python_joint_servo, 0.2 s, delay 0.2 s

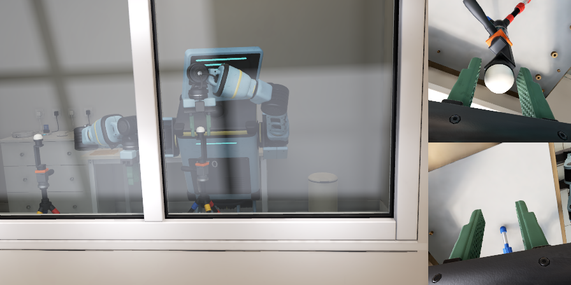R joints 131 62 -80 120 -78 103 -24, 433 -288 217, 0 -1 -100, -99 10 0, 38. L joints 153 4 -82 69 117 -109 -97, 477 -18 398, 0 0 -100, -20 98 0, 44. Torso joints 327. Base. Camera 2051 221 643, -98 -12 -17, -11 99 -4
right.servo_j([2.287, 1.074, -1.405, 2.095, -1.360, 1.801, -0.416])
right.gripper.move(0.038)
left.servo_j([2.674, 0.068, -1.433, 1.205, 2.034, -1.905, -1.686])
left.gripper.move(0.044)
torso.move(0.327)
base.move(0.000, 0.000, 0.000)

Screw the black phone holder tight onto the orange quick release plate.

left.servo_j([2.750, 0.075, -1.552, 1.209, 2.128, -1.834, -0.869])
